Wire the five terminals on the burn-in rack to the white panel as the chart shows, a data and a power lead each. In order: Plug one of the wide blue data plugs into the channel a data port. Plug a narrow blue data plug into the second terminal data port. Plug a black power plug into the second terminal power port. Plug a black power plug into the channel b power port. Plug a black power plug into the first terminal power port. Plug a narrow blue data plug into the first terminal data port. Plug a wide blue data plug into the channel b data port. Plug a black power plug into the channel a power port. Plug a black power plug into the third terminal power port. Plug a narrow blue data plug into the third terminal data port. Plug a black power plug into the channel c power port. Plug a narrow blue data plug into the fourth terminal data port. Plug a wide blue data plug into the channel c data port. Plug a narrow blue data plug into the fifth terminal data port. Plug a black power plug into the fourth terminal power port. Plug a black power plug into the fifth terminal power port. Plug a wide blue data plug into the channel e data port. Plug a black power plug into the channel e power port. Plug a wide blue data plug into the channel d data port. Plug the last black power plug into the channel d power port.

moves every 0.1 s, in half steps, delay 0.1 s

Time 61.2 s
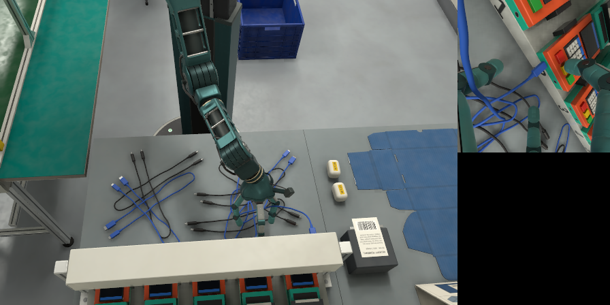C559 R529752343506578437417469454088t500448652i545526652m455526653e487698433

R501494506
R499492506
R499492508
R499490508
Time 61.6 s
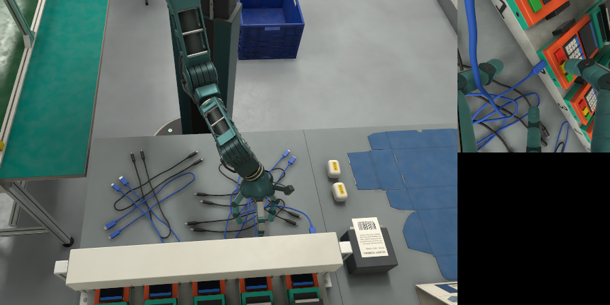C559 R529751345506578437417469454088t500448652i545526652m455526653e486699434

R501490508
R499490508
R499488510
R499486510
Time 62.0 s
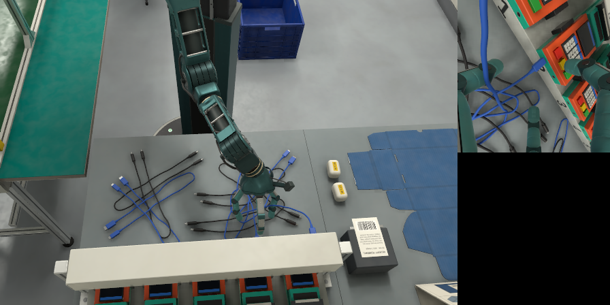C559 R529748347506578437417469454088t500448652i545526652m455526653e486700436

R501486510
R499486510
R498486512
R498486514
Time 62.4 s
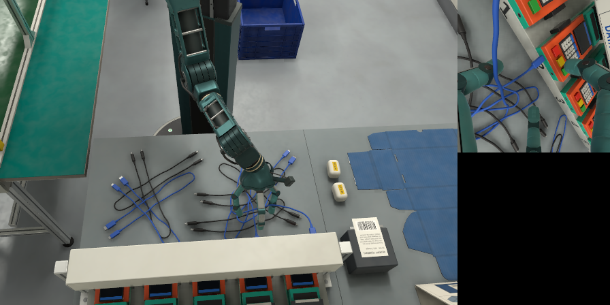C559 R529745349506578437417469454088t500448652i545526652m455526653e485701438

R498484514
R498482514
R498482514
R498482514
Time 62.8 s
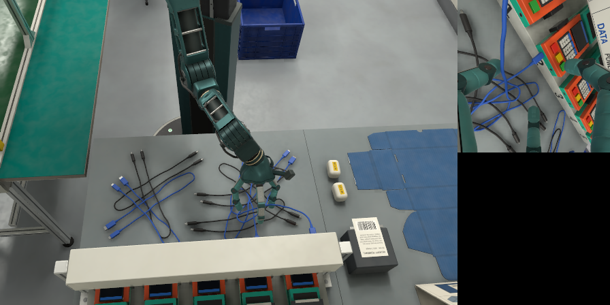C559 R529741352506578437417469454088t500448652i545526652m455526653e485702440

R499488510
hold
hold
hold
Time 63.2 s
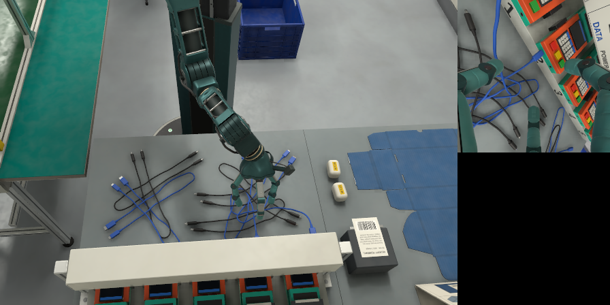C559 R528740353506578437417469454088t500448652i546526652m455526653e484703441

R500480514t500505500i496498500m504498500
R499462532t500510497i491495497m509495497
R503448547496494499500t500511495i490494495m510494495
R509444552492486499500t500504500i495497500m505497500
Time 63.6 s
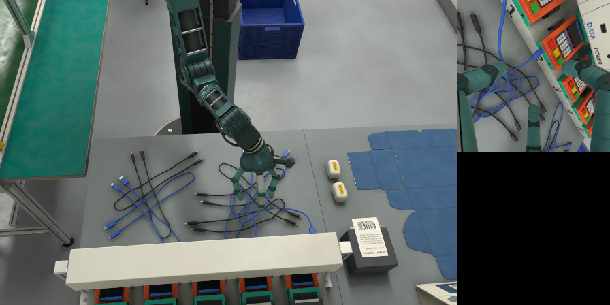C559 R529733359507577436417469453071t500457650i538522650m462522650e484704444

R518454543492476501500t500502498i497498498m503498498
R526470528493470503500t500504500i495497499m505497499
R534486513497466506500t500510497i488493496m511493496
R538494506499464506500t500501498i500500498m500500498
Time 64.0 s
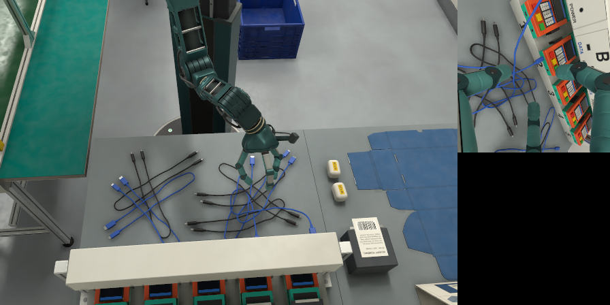C559 R534726366519574435429465439057t500462649i532518648m468518648e484705446

R538500500503464507500t500501499i498499499m502499499
R539504498505464507500t500495500i506503500m494503500
R537506493509466505500
R538508491511468506500
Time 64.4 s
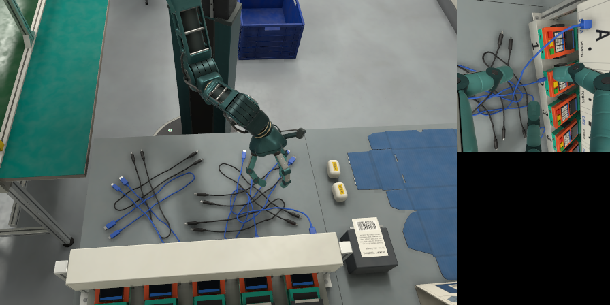C559 R543726366532577445450464421061t500460647i533519647m467519647e488701438

R536508491513470506500
R533508493513474506500
R527506494514482504500
R523504495512488504500
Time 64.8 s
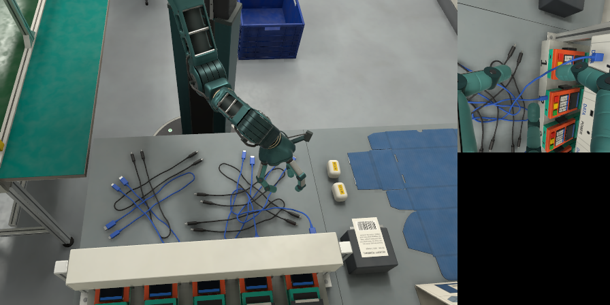C559 R550728364538583459467471410064t500459648i535520647m465520647e493693429

R512500498508492503500
hold
hold
hold
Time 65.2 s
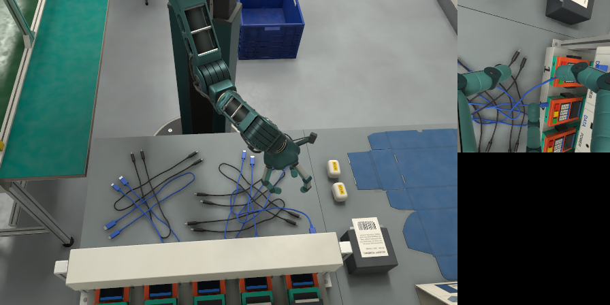C559 R552728364538585463470473408064t500459648i535520647m465520647e495691426

hold
R500502500
R500508500e498510502
R500520500e500522502
R500534500e500536502
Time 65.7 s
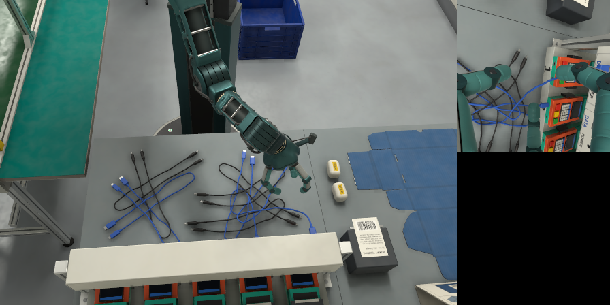C559 R552730364538585463470473408064t500459648i535520647m465520647e495691426

R500546500e498544502
R500556500e497548504
R500552500e497546504
R500544500e498544502
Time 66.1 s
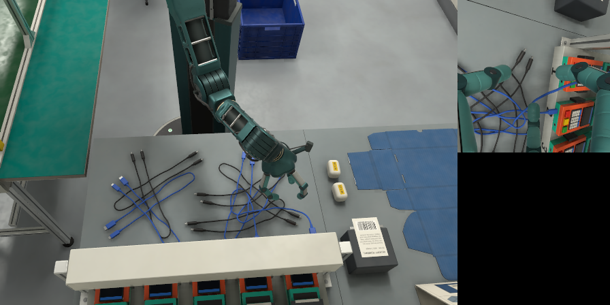C559 R552742364538585463470473408064t500459648i535520647m465520647e495702426

R500544500e500544502
R500542500e500544502
R498542500e500544502
R500542500e500544502
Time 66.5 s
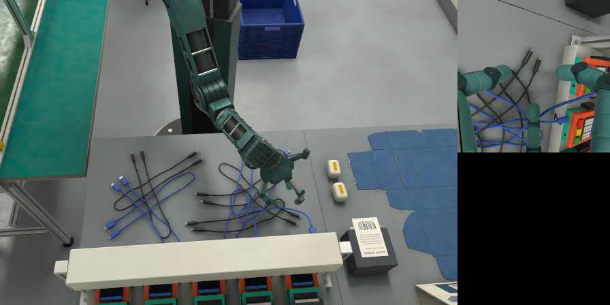C559 R552751364538585463470473408064t500459648i535520647m465520647e495712426

R500544500e500544502
R500542500e500544502
R500534500e500542500
R500522500e500534498
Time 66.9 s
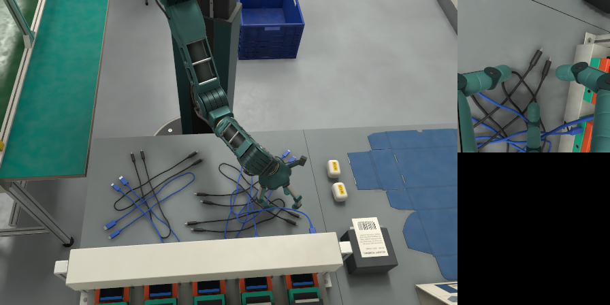C559 R552760364538585463470473408064t500459648i535520647m465520647e495721426

R500508500
hold
hold
hold
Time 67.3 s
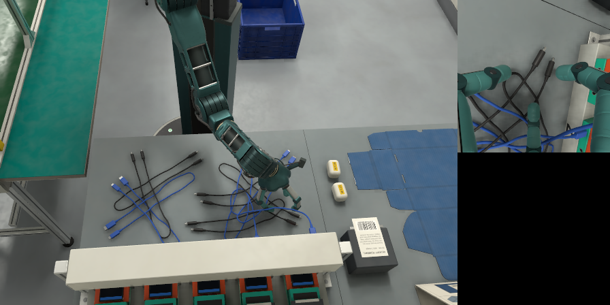C559 R552761364538585463470473408064t500459648i535520647m465520647e495723426

R500498500t500501499i499500499m501500499
R500494500t500505494i494497491m506497491
R505494497500494500500t500512489i490494489m510494489
R511496492500488500500t500511491i491495492m510494492
R514498490500484500500i491495497m509495497
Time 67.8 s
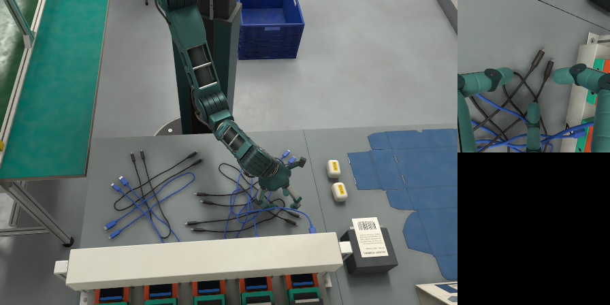C559 R553760364539585464473473408046t500468640i527516638m473516638e496721424

R514500490500484500500t500503498i495497499m506497499
R514500490500484500500t500502499i495497499m505497499
R514498490500486500500t500503500i495497500m505497500
R513498492500486500500t500505500m504498500
